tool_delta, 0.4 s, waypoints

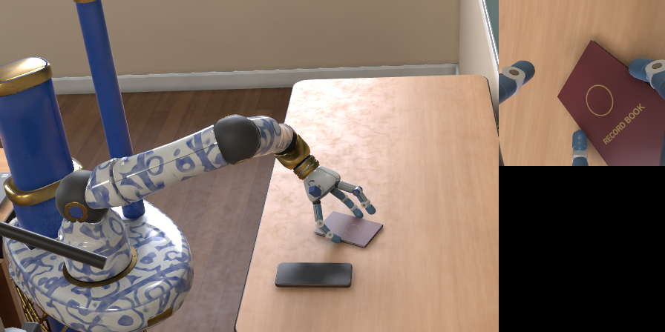R 121 1113 1576, 60 69 -40, -58 72 38, 103, tips 0 -59 147, 53 28 147, -53 28 147. Camera 1147, -6 51 86, 99 11 0

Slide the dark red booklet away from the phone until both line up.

R498515486499489489503t500499499i499505500m501505500
